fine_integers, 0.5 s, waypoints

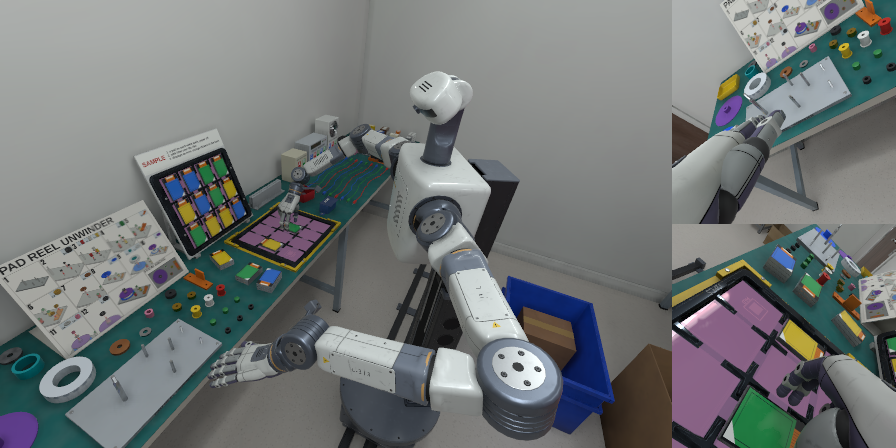R 482 -423 29, 2 0 -100, 45 89 1, 64, tips 15 6 124, 24 85 125, 6 85 125, -10 41 60, -22 41 54. L 460 399 172, 0 0 -100, -97 26 0, 29, tips 56 -104 74, 27 -144 97, 4 -153 102, -18 -145 97, -40 -124 84. Base. Camera 347 797 854, -5 -83 -55, -100 2 6
48162,-42264,2858,7196,30379,128,6450,1491,583,12417,2408,8524,12502,641,8541,12523,-1035,4130,5983,-2202,4084,5410,45982,39950,17225,-19123,24881,-41,2940,5558,-10408,7425,2700,-14386,9662,436,-15311,10219,-1754,-14497,9725,-4000,-12442,8361,0,0,0

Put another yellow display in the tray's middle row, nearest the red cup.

51411,-39145,6170,7991,30169,110,6725,1498,497,12414,2405,8741,12497,637,8823,12522,-1035,4023,6495,-2199,4080,5651,45963,39982,17195,-19124,24880,-40,2874,5550,-10355,7416,2704,-14377,9674,437,-15314,10214,-1743,-14411,9789,-4001,-12466,8359,-7,-11,0
